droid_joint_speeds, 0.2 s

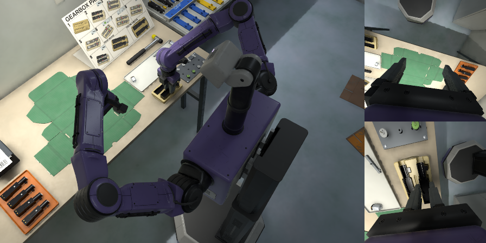R joints 121 45 47 115 -57 -75 -4, 452 -194 44, 0 0 -100, -99 11 0, 23. L joints 152 44 54 107 96 111 -167, 427 189 309, 0 0 -100, 0 100 0, 94. Torso joints 686. Base. Camera -108 499 1260, 29 -41 -86, -82 -57 0

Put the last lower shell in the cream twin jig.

[-0.03, -0.01, -0.01, 0.00, -0.04, 0.03, 0.00, 1.00, 0.00, 0.00, 0.00, 0.00, 0.00, 0.00, 0.00, 0.00, 0.000, 0.000, 0.000, 0.00]
